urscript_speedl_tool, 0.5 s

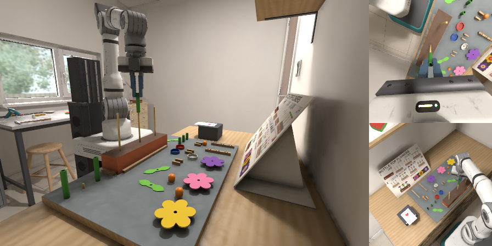R -166 27 606, 0 100 0, 100 0 9, 11. Camera 281, 0 21 98, 100 -2 0

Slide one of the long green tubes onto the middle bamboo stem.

speedl(in_tool([0.005, 0.001, 0.165, 0.00, 0.00, 0.00]), a=5)
rq_move(240)
